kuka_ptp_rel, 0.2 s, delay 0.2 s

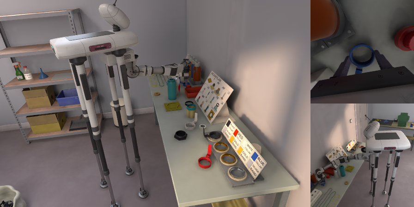R joints 10 77 -85 48 77 -85 75, 895 173 831, 0 1 -100, -59 -80 -1, 70. Torso joints 688. Base. Camera -331 -1462 1669, 41 79 -46, 87 -49 -8

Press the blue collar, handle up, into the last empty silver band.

PTP_REL {A1 1.26, A2 3.91, A3 -0.01, A4 2.69, A5 2.99, A6 -2.90, A7 -1.12}
GRIP(60.3)
SET_torso({t1 -0.9})
